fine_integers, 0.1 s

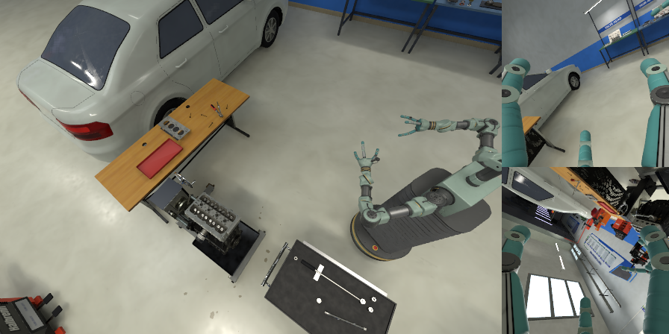R 542 -131 1244, 70 70 -17, -71 71 0, 142, tips 0 -82 147, 71 41 147, -71 41 147. L 531 229 1225, 76 -64 9, -64 -77 0, 142, tips 0 82 147, 71 -41 147, -71 -41 147. Base. Camera 132 1250 2515, 47 -17 -87, -48 -87 -9
54179,-13122,124448,-6830,16442,5730,14210,0,-8186,14666,7079,4086,14670,-7079,4085,14670,53088,22914,122521,17275,-6305,18873,14210,0,8198,14658,7106,-4102,14655,-7108,-4100,14655,0,0,0

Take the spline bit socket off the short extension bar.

54417,-13110,124352,-6830,16455,5735,14210,0,-8180,14669,7068,4079,14675,-7068,4079,14675,53307,22949,122399,17278,-6293,18858,14210,0,8202,14656,7110,-4105,14652,-7110,-4102,14653,1305,182,56
